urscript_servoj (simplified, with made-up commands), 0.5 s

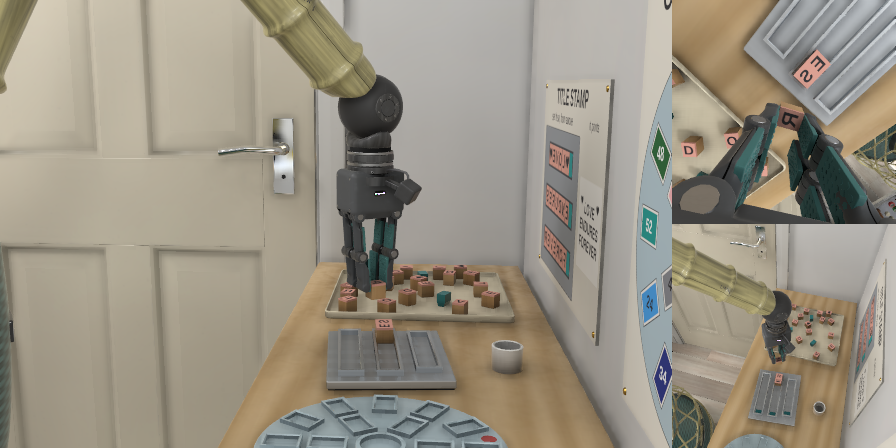R joints 158 -8 7 112 8 -45 95, 658 -111 885, 0 1 -100, -100 3 0, 21. Torso joints 418. Camera 147 -1005 1150, 45 87 -18, 89 -46 -1
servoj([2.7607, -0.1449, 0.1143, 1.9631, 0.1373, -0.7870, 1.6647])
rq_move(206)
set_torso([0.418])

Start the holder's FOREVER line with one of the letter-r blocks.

servoj([2.8223, -0.2014, 0.0528, 2.0868, 0.2558, -0.7454, 1.9692])
rq_move(213)
